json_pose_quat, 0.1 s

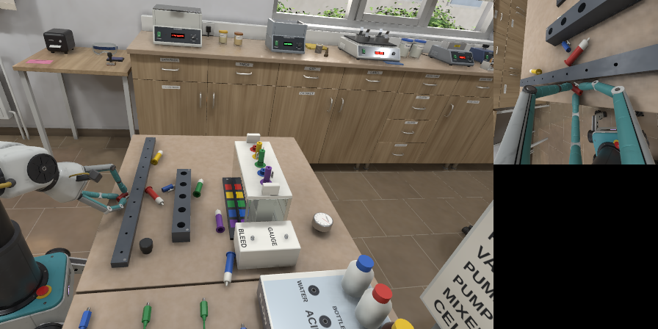R 373 -141 15, 57 42 -71, -57 -42 -71, 16, tips 0 -15 198, 12 7 198, -13 7 198. Base. Camera 409 -776 526, 37 75 -55, 92 -38 10
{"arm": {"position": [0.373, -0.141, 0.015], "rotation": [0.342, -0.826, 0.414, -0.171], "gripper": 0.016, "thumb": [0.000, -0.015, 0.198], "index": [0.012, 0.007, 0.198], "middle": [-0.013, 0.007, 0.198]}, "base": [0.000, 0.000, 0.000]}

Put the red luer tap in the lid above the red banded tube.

{"arm": {"position": [0.371, -0.141, 0.014], "rotation": [0.342, -0.826, 0.414, -0.172], "gripper": 0.022, "thumb": [0.000, -0.018, 0.199], "index": [0.015, 0.009, 0.199], "middle": [-0.015, 0.009, 0.199]}}
